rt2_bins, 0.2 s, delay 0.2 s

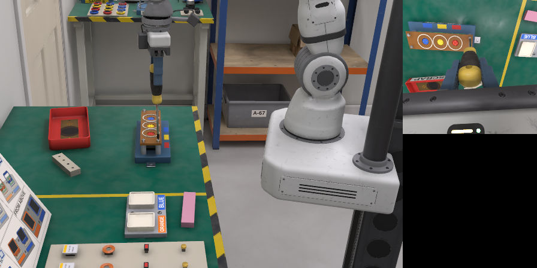R 452 72 234, 0 0 -100, -40 92 0, 31. Base. Camera 135 1241 691, 15 -88 -45, -98 -19 4

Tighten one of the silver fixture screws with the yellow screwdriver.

0 127 128 127 127 127 217 254 128 128 128
